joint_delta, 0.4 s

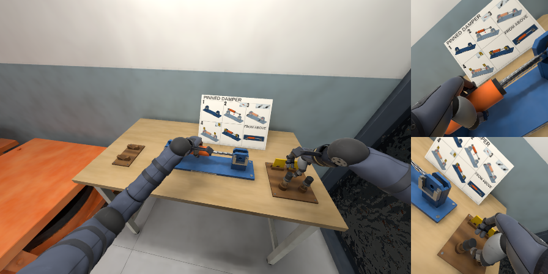R joints 52 75 -50 121 57 -72 48, 505 -339 135, 0 0 -100, 100 -6 0, 30, tips 15 24 124, 24 69 125, 7 69 125, -10 40 66, -22 39 60. L joints 43 15 -40 95 14 -72 33, 651 49 84, 25 -9 -96, -95 19 -26, 25, tips 17 -26 123, 21 -68 125, 4 -66 125, -12 -68 121, -28 -74 110. Torso joints 663. Head 1 37. Camera 139 2 569, 80 2 -60, 2 -100 0

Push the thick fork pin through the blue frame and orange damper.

R464497483492457537513499t500502500i500499500m500498500r500500500l500500500 L499500500506498495502485t500480494i499512496m500504498r501504499l500502500
